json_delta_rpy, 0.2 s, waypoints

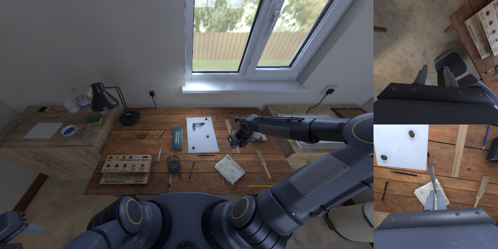R 413 -272 148, 7 1 -100, 23 -97 0, 6. L 27 468 284, 0 0 -100, 76 -65 0, 40. Base. Head 0 50. Camera 48 0 780, 64 0 -77, 0 -100 0

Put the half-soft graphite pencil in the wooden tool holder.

{"right": {"position": {"x": -0.2, "y": 62.6, "z": 6.5}, "rotation": {"roll": 1.0, "pitch": -3.5, "yaw": -1.0}, "grip": 0.00}, "left": {"position": {"x": 0.0, "y": -0.2, "z": 0.2}, "rotation": {"roll": -0.1, "pitch": 0.0, "yaw": 0.0}}}
